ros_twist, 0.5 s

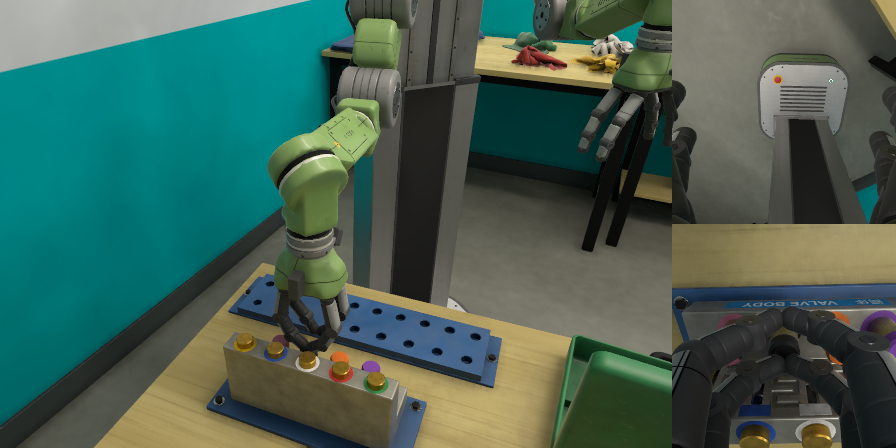R 402 -462 93, 1 -1 -100, 70 71 0, 0, tips 18 -7 146, 18 6 147, -18 7 144, -18 -7 144. L 372 104 284, 0 0 -100, 0 -100 0, 126, tips 18 74 147, 18 -74 147, -18 -74 147, -18 74 147. Base. Camera 904 -634 595, -79 33 -51, 39 92 -1

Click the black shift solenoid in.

right_twist: {linear: {x: -0.001, y: 0.003, z: -0.005}, angular: {x: -0.01, y: 0.00, z: 0.00}}
right_gripper: {position: 0.000}
right_thumb: {thumb_x: 0.000, thumb_y: 0.000, thumb_z: 0.000}
right_index: {index_x: 0.000, index_y: 0.000, index_z: 0.000}
right_middle: {middle_x: 0.000, middle_y: 0.000, middle_z: 0.000}
right_ring: {ring_x: 0.000, ring_y: 0.000, ring_z: 0.000}
left_twist: {linear: {x: -0.002, y: 0.002, z: 0.001}, angular: {x: 0.00, y: 0.00, z: 0.00}}
left_gripper: {position: 0.126}
left_thumb: {thumb_x: 0.000, thumb_y: 0.000, thumb_z: 0.000}
left_index: {index_x: 0.000, index_y: 0.000, index_z: 0.000}
left_middle: {middle_x: 0.000, middle_y: 0.000, middle_z: 0.000}
left_ring: {ring_x: 0.000, ring_y: 0.000, ring_z: 0.000}
cmd_vel: {linear: {x: 0.000, y: 0.000}, angular: {z: 0.000}}
